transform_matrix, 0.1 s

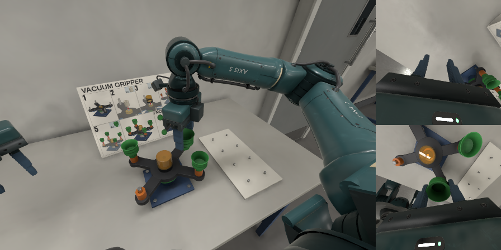R 384 -153 221, 0 -1 -100, 63 -77 0, 48. L 440 233 203, 0 0 -100, 50 -87 0, 44. Base. Camera 108 -36 494, 73 -33 -60, -42 -91 0
right matrix: 0.774 0.634 -0.004 0.384 0.634 -0.774 -0.007 -0.153 -0.008 0.002 -1.000 0.221; gripper: 0.048
left matrix: 0.867 0.498 0.000 0.440 0.498 -0.867 0.002 0.233 0.001 -0.002 -1.000 0.203; gripper: 0.044
base: 0.000 0.000 0.000

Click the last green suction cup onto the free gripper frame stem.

right matrix: 0.773 0.634 -0.006 0.371 0.634 -0.773 -0.001 -0.098 -0.006 -0.003 -1.000 0.223; gripper: 0.036
